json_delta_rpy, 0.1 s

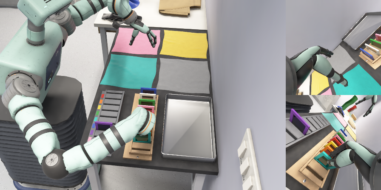R 539 -225 84, 0 0 -100, 0 100 0, 1, tips 13 32 104, 19 45 105, 4 46 105. L 500 136 232, 0 0 -100, -100 0 0, 81, tips 13 10 103, 18 -89 104, 3 -90 105. Base. Camera 628 -935 973, -8 71 -70, 99 11 0

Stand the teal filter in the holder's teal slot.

{"right": {"position": {"x": -0.2, "y": -0.3, "z": 11.7}, "grip": 0.00}}
